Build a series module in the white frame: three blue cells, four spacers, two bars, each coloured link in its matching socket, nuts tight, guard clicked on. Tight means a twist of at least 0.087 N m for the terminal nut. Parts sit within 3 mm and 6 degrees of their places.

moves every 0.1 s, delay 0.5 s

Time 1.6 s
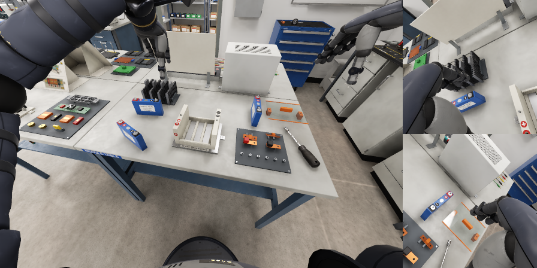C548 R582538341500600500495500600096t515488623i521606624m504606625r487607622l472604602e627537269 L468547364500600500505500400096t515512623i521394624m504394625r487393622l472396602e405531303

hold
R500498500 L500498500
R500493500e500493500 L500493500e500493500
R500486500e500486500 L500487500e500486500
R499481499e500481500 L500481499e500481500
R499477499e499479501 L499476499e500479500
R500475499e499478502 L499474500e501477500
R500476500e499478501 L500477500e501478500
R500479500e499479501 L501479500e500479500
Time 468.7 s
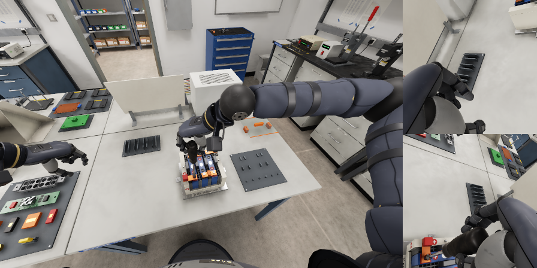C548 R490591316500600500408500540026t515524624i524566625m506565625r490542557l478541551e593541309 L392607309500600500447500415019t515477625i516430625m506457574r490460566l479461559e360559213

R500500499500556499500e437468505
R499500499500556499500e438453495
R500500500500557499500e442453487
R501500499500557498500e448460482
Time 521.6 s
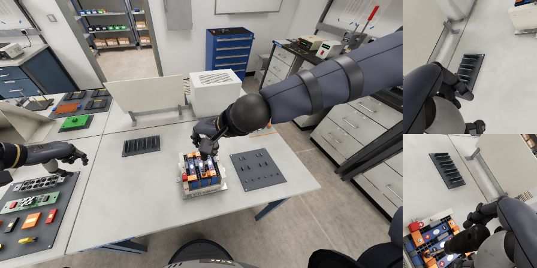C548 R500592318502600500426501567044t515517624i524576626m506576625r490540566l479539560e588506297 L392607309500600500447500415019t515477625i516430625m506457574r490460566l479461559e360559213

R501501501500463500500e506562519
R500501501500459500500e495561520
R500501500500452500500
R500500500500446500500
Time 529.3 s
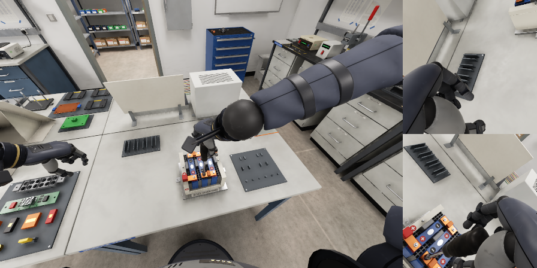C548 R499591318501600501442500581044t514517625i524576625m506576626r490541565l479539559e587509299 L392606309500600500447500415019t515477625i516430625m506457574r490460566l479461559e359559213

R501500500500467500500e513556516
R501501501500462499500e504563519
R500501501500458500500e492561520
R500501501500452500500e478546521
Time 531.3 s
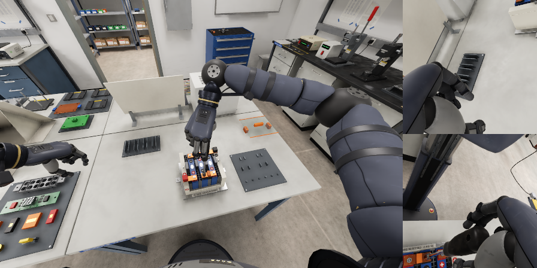C548 R500592319500600501462501407044t514517625i524576625m506576626r490540566l479539560e578551316 L392607309500600500447500415019t515477625i516430625m506457574r490460566l479461559e360559213

hold
Rt500506500i500495500m500495500
Rt500506500i500495500m500494500
Rt500505500i500495500m500495500
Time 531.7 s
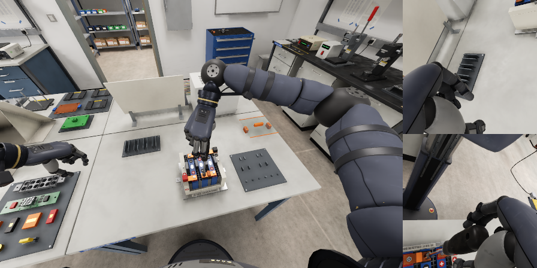C548 R499592319500600501462501407044t514517625i524576625m506576626r490540566l479539560e577551316 L392607309500600500447500415019t515477625i516430625m506457574r490460566l479461559e360559213

Rt500506500i500495500m500494500
Rt500505499i499499500m500498499
Rt501512497i499496499m500496498r500500498l500501498
R501501500t502519494i499492497m500493496r500500497l501500497
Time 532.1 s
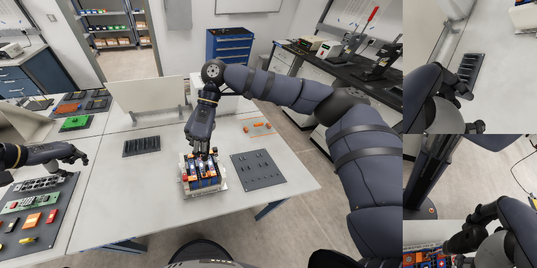C548 R499592319500600501462501407032t515523625i524571625m506570626r490540566l479539560e578551316 L392607309500600500447500415019t515477625i516430625m506457574r490460566l479461559e360559213

Rt502520494i499490497m500491496r500500497l501501497
R500500500500510500500i499489497m500490497r500500497l501501497
R500500500500531500500i498488497r500500497e527497490
R501500499500547500500m500492497r500500497l500500498
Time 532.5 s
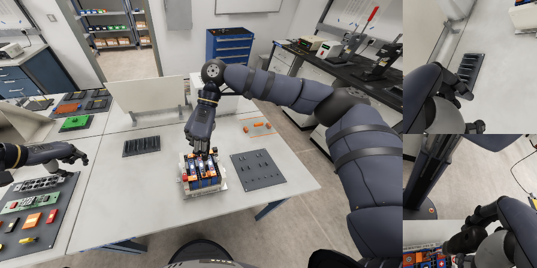C548 R499592319500600501462501407028t515525625i524569626m506567626r490540566l479539559e578551316 L392607309500600500447500415019t515477625i516430625m506457574r490460566l479461559e360559213

R502500499500553500500m500492497r500500497l500500498e541489480
R502500499500552501500
R501500499500548501500r500501498l500501498e530480480
R499500499500545501500
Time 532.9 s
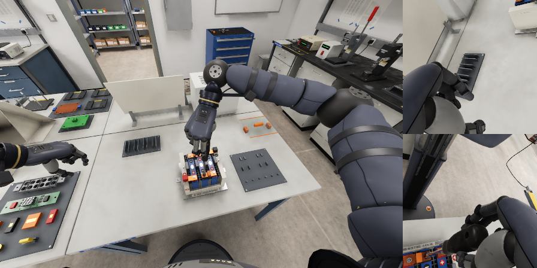C548 R499592319500600501451501413025t515528624i525569625m506566625r490541561l479540555e579551315 L392607309500600500447500415019t515477625i516430625m506457574r490460566l479461559e360559213

R499500499500542501500e513473486
R500500499500539500500r499501499l500501499
R500500499500539500500e499485497
R500500499500540500500e494498504
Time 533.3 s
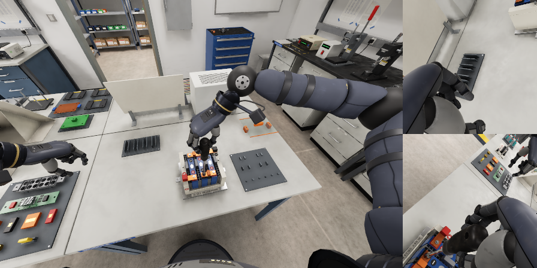C548 R499591319501600500404501472025t515527624i524568625m506566625r490540558l479540553e595546308 L392606309500600500447500415019t515477625i516430625m506457574r490460566l479461559e360559213

R500500500500541500500r500501499
R500500501500544500500
R499500500500548500500
R499500500500551500500
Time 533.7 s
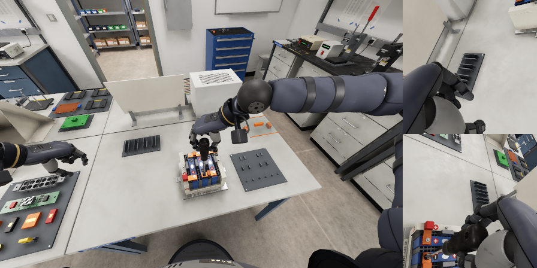C548 R500591319501600500406501533025t515527624i524568625m506566625r490542557l478542552e601535302 L392607309500600500447500415019t515477625i516430625m506457574r490460566l479461559e360559213

R499500500500553499500e445485520
R499500500500554499500e442485517
R500500499500554498500e440472507
R500500499500554498500e442462497
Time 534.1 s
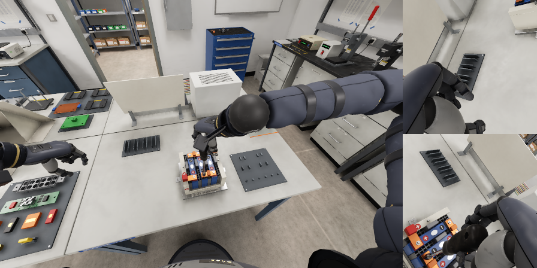C548 R500591319500600499445501583025t515527624i524568625m506566625r490543556l478542551e596533305 L392606309500600500447500415019t515477625i516430625m506457574r490460566l479461559e360559213

R501500499500554499500e450474495
R501500499499554499500e459482494
R501500499499554499500e460475487
R501500499499552499500e461469480
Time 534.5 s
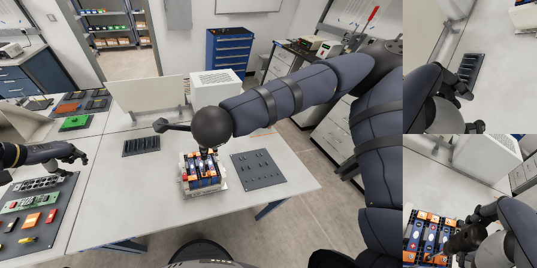C548 R500592319499600499521501598025t515527624i524568625m506566625r490543556l478542551e575527313 L392607309500600500447500415019t515477625i516430625m506457574r490460566l479461559e360559213

R500500498499549499500e454457466
R499500499499542500500e452459460
R499499500500524500500e471479475
R499499500
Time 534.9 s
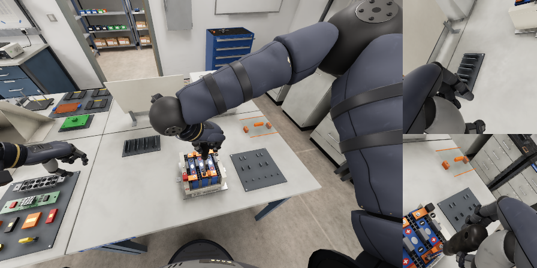C548 R500591319499600500585501552025t515527624i524568625m506566625r490543556l478542551e554515312 L392607309500600500447500415019t515477625i516430625m506457574r490460566l479461559e360559213

hold
hold
hold
hold
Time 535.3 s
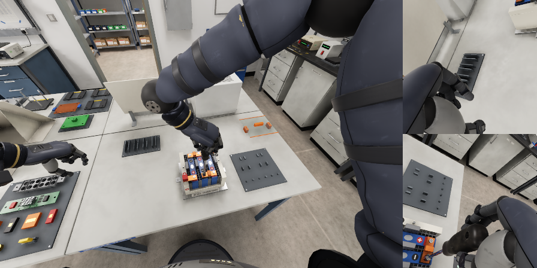C548 R500591319500600500599500488025t515527624i524569625m506566625r490543556l478542551e535499299 L392607309500600500447500415019t515477625i516430625m506457574r490460566l479461559e360559213

R500499498
hold
hold
R502499500500499500500t503517495i498489497m500493498
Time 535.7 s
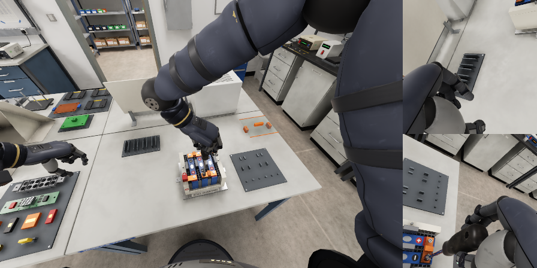C548 R500591318500600500599500486025t515527624i524569625m506566625r490543556l478542551e532497296 L392606309500600500447500415019t515477625i516430625m506457574r490460566l479461559e360559212

R501499499500498500500t501508498i499495499m500497499
R500499499500497500500t500499500i500501500m500501500e503501502
R500500499500494500500t500498500i500502500m500502500e506503505
R501500499500477500500t500497500i500503500m500503500e518509513
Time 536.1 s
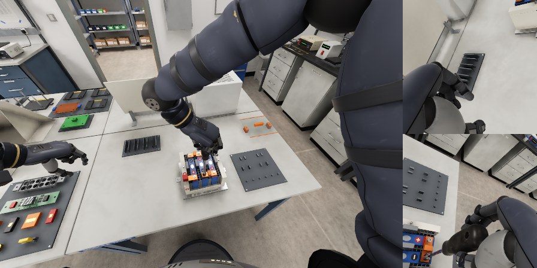C548 R500591318500600500599500486025t515527624i524569625m506566625r490543556l478542551e533497297 L392607309500600500447500415019t515477625i516430625m506457574r490460566l479461559e360559213

R501500500500458500500t500497500i500503500m500504500e530515520
R501500501500450500500t500492500i500507500m500508500r500498502l500499501
R501500501501449501500i500504500r500499504l501498505
R500499499501448501500i499502500l500499503
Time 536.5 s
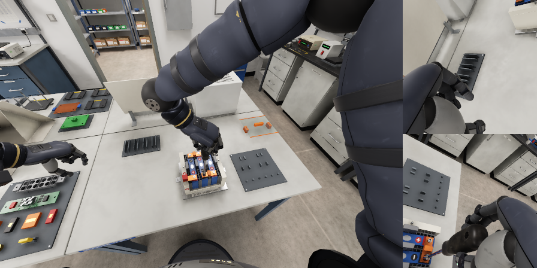C548 R500591318500600500599500490028t515526624i524570625m506567625r490543556l478542551e534497297 L392607309500600500447500415019t515477625i516430625m506457574r490460566l479461559e360559213

R499499498500448500500r500499506l501499505
R500500500500449500500m500501500l500499504
R501500501500449500500r500499505
R501500501500448501500r500500502e553508495
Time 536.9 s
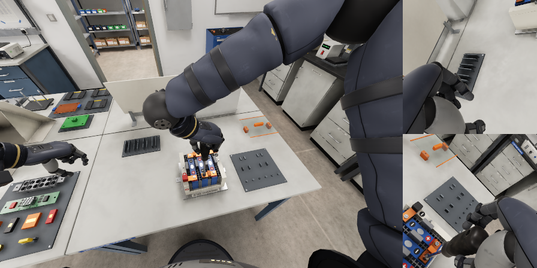C548 R500592318500600499587500550039t515520624i524576626m506573625r490541557l478541552e543501302 L392607309500600500447500415019t515477625i516430625m506457574r490460566l479461559e360559212

R501500500500448501500r500500502l501500501
R501500499500450501500e554516491
R501500500500452501500
R501500501500458501500e534511489
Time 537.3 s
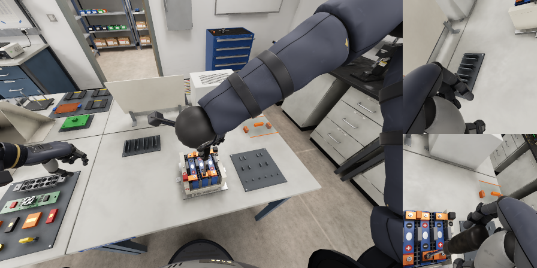C548 R500591318500600499525501597044t515517624i524576625m506576625r490540564l478539558e559500302 L392607309500600500447500415019t515477625i516430625m506457574r490460566l479461559e360559213

R500500501500466500500
R500500501500470500500
R500500502500472501500e514513500
R500499502500472501500e519530507
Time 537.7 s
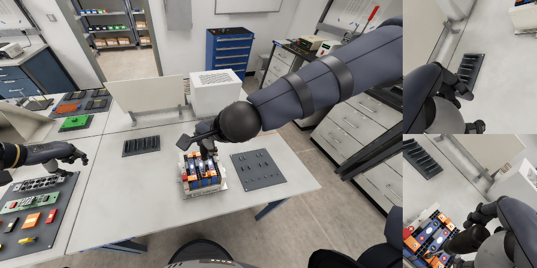C548 R500591318501600499450501586044t515517624i524576625m506576625r490540566l479539559e581504299 L392607309500600500447500415019t515477625i516430625m506457574r490460566l479461559e360559213

R500500501500472501500e519546513
R501501500500471500500e516550514
R502501501500466500500e509555516
R500500501500460500500e499557519
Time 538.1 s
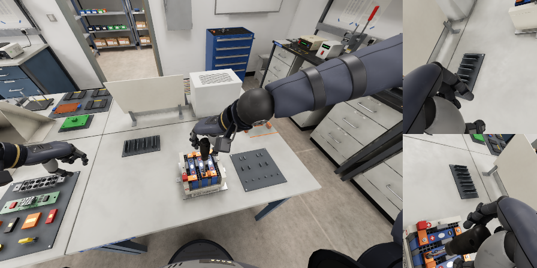C548 R500591318501600500413501550044t515517624i524576625m506576625r490540566l479539559e592507295 L392607309500600500447500415019t515477625i516430625m506457574r490460566l479461559e360559213

R499500500500464500500
R499500499500481500500
R500500499500495500500
hold
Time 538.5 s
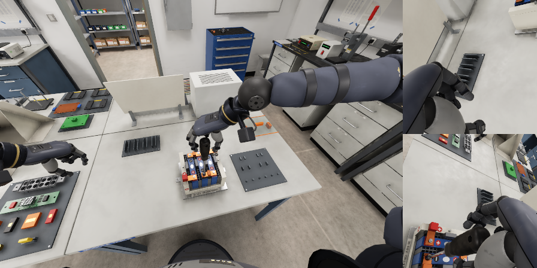C548 R500591318500600500400500508044t515517624i524576625m506576625r490540566l479539559e599524299 L392606309500600500447500415019t515477625i516430625m506457574r490460566l479461559e360559213

hold
hold
hold
R499501502
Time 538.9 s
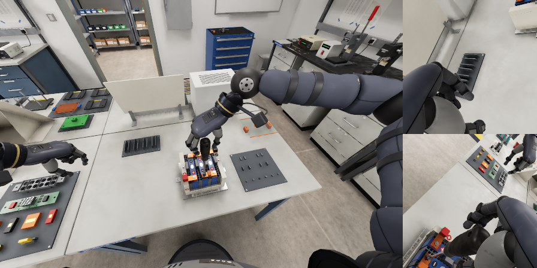C548 R500591318500600500405500468044t515517624i524576625m506576625r490540566l479539559e598540305 L392607309500600500447500415019t515477625i516430625m506457574r490460566l479461559e360559212

R500501502
hold
hold
hold
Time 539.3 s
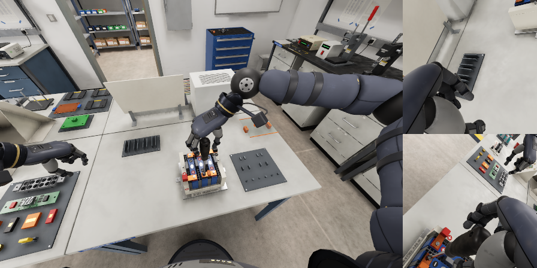C548 R500591318500600500405500468044t515517624i524576625m506576625r490540566l479539559e597540306 L392606309500600500447500415019t515477625i516430625m506457574r490460566l479461559e360559213

Rt500503500i500497500m500497500
Rt500505500i500495500m500495500
Rt500505500i500495500m500495500
Rt500505500i500495500m500495500
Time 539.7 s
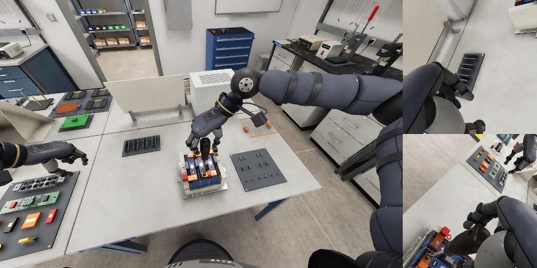C548 R500591319500600500405500469044t515517624i524576625m506576625r490540566l479539559e597541306 L392607309500600500447500415019t515477625i516430625m506457574r490460566l479461559e360559213

Rt500504500i500495500m500495500
Rt500504500i500495500m500495500
Rt500505500i500495500m500495500
Rt500503499i500498499m500499499
Rt501512497i499495498m500496498r500500498l500500499
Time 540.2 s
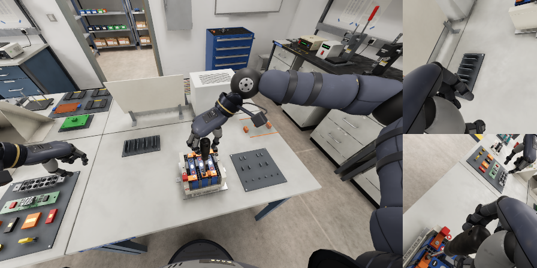C548 R500591319500600500405500469035t515521624i523571625m506571625r490540566l479539559e598541306 L392607309500600500447500415019t515477625i516430625m506457574r490460566l479461559e360559213

R500500500t502521494i499492497m500492496r500500497l500500497
R500499500500501500500t502523493i499489497m500489496r500500497
R500499500500514500500r500500497l501500497
R500500500500531500500i498489497r500500497e513478487
R501499499501539500500r500500497l501501498
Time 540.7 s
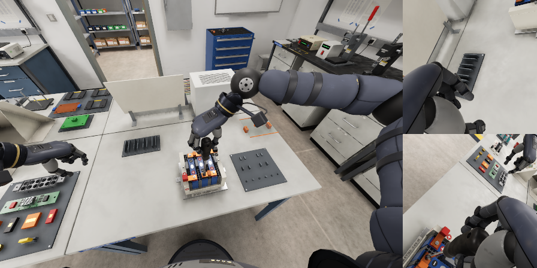C548 R500591319500600500405500469028t515523625i524567626m506567626r490540566l479539559e598541306 L392607309500600500447500415019t515477625i516430625m506457574r490460566l479461559e360559213

R501499499501538500500r500500497l500500498
R500499499500535500500e499473492
R499499500499534500500r500501497l500500498e492471495
R499500500500535500500
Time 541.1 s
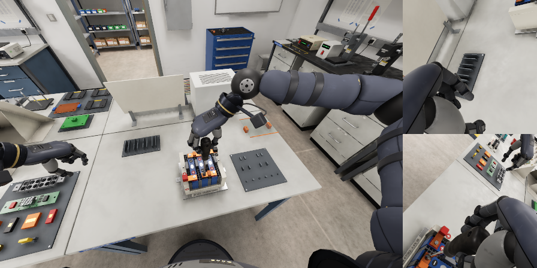C548 R500591319500600499403500477026t515526624i524566625m506567625r490540563l479539556e599540304 L392607309500600500447500415019t515477625i516430625m506457574r490460566l479461559e360559213

R500499500500536500500
R500499500500539500500r499501499l500501499e477487509
R500499500500545500500
R499499500500549500500e453481515
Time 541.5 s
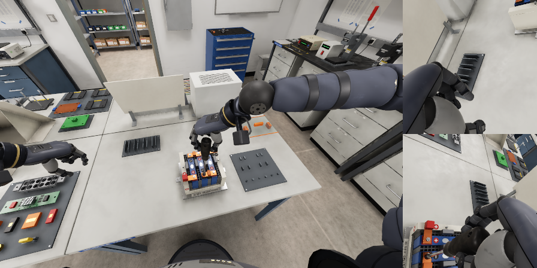C548 R500592319500600500405500532026t515526624i524566625m506567625r490540559l479540554e601527300 L392607309500600500447500415019t515477625i516430625m506457574r490460566l479461559e360559213

R499499500500552499500r500501499l500501499
R499499500500553499500
R499500500500553499500e444491510
R500500500499553499500
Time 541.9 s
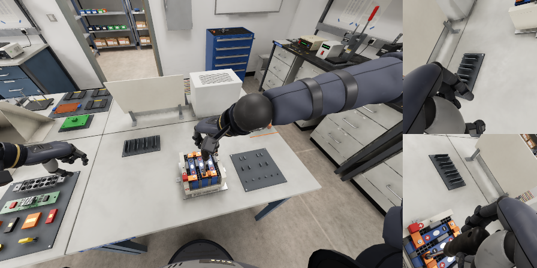C548 R500592319500600499436500577026t515526624i524566625m506567625r490541557l479540552e594520301 L392607309500600500447500415019t515477625i516430625m506457574r490460566l479461559e360559213

R501499499499554499500
R501499499499554499500t507521494m499488496r500501500e462503504
R500500499499553499500e465494498
R500500499499548499500e470486492
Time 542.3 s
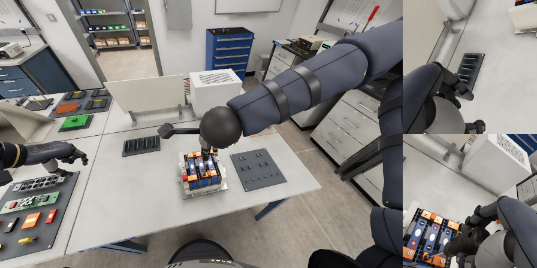C548 R500591319499600500507500600026t514526624i524566625m506568625r490542556l478542551e573513308 L392607309500600500447500415019t515477625i516430625m506457574r490460566l479461559e360559213

R500499499500534499500e478485490
R500499499500522500500t509522494i498489497e484484488
R501500500500500500500e500500500
Rt511522493
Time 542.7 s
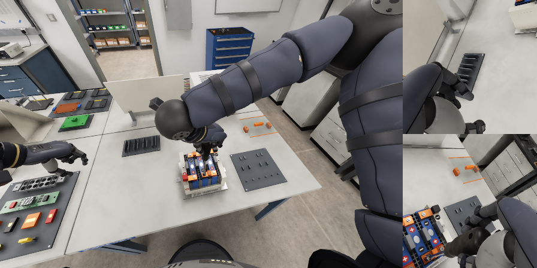C548 R500591319499600500577500564026t512526624i524566625m506568625r490542556l478542551e554513310 L392606309500600500447500415019t515477625i516430625m506457574r490460566l479461559e360559213

hold
hold
hold
Rt508521494m500490496
